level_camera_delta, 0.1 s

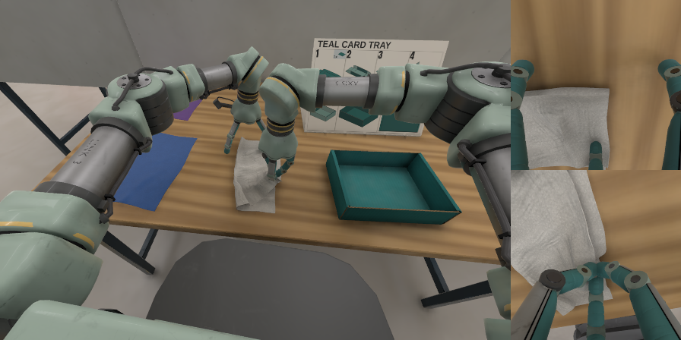R 55 427 364, 0 100 0, 63 0 -77, 0, tips 0 -5 146, 5 4 147, -9 6 147. L -41 454 542, -12 99 2, -37 -6 93, 142, tips 0 82 146, 71 -41 147, -71 -41 146. Base. Head 9 49. Camera 1278, 0 75 66, 100 0 0

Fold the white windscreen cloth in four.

R498498498500502500521t500518489i475485479m525485482 L499503500500500502499t500500500i500500500m503503502 B500500500 E501500
